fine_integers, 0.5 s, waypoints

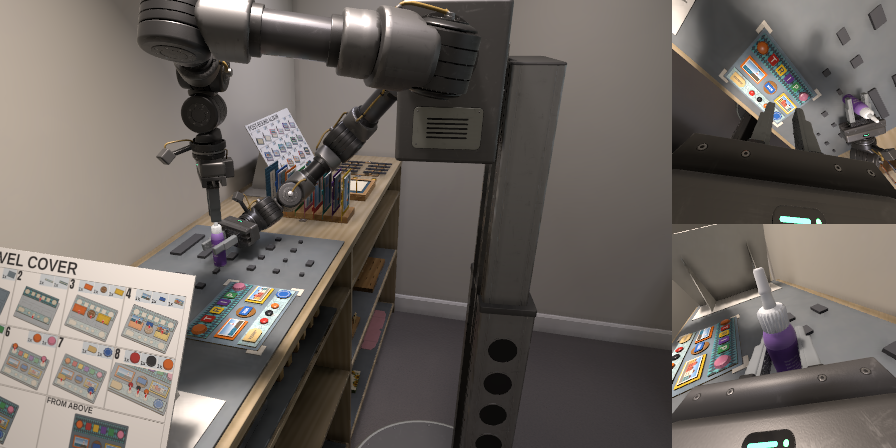R 600 -44 930, 46 87 -15, 88 -47 0, 32. L 501 141 1101, 0 0 -100, 48 -88 0, 26. Base. Camera 104 1049 1467, 14 -91 -38, -99 -15 0
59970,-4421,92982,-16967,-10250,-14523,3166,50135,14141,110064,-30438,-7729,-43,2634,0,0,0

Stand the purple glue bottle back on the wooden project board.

60013,-4361,92599,-16976,-10247,-14535,6366,47100,26381,111880,-31277,-2946,-47,2634,1,0,-3
